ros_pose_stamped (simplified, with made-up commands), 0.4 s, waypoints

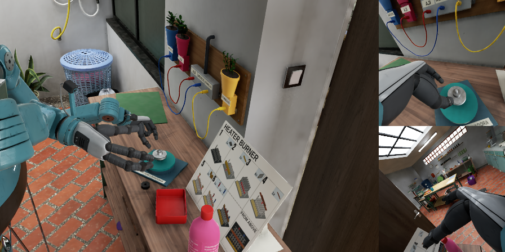R 508 -108 449, 92 30 -25, 31 -95 -3, 96, tips 15 -12 123, 21 106 124, 4 106 125. L 512 360 124, 45 -22 -87, -43 -90 1, 28, tips 15 -17 124, 15 -77 125, 6 -44 74. Base. Camera 559 -697 877, 7 84 -54, 100 -6 5
right_pose: {position: {x: 0.5077, y: -0.1077, z: 0.4492}, orientation: {x: -0.781, y: -0.115, z: -0.604, w: 0.106}}
right_gripper: {position: 0.0960}
right_thumb: {thumb_x: 0.0150, thumb_y: -0.0120, thumb_z: 0.1231}
right_index: {index_x: 0.0212, index_y: 0.1056, index_z: 0.1243}
right_middle: {middle_x: 0.0040, middle_y: 0.1063, middle_z: 0.1253}
left_pose: {position: {x: 0.5116, y: 0.3596, z: 0.1237}, orientation: {x: 0.942, y: -0.214, z: 0.252, w: 0.061}}
left_gripper: {position: 0.0279}
left_thumb: {thumb_x: 0.0153, thumb_y: -0.0172, thumb_z: 0.1244}
left_index: {index_x: 0.0149, index_y: -0.0765, index_z: 0.1253}
left_middle: {middle_x: 0.0064, middle_y: -0.0436, middle_z: 0.0741}
base: {forward: 0.0000, left: 0.0000, turn_left: 0.000}

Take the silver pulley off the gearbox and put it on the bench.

right_pose: {position: {x: 0.5077, y: -0.1075, z: 0.4493}, orientation: {x: -0.781, y: -0.115, z: -0.604, w: 0.106}}
left_pose: {position: {x: 0.5392, y: 0.3460, z: 0.0884}, orientation: {x: 0.942, y: -0.214, z: 0.252, w: 0.060}}
left_gripper: {position: 0.0281}
left_thumb: {thumb_x: 0.0152, thumb_y: -0.0174, thumb_z: 0.1244}
left_index: {index_x: 0.0148, index_y: -0.0768, index_z: 0.1253}
left_middle: {middle_x: 0.0065, middle_y: -0.0436, middle_z: 0.0742}
base: {forward: 0.0000, left: 0.0001, turn_left: 0.000}
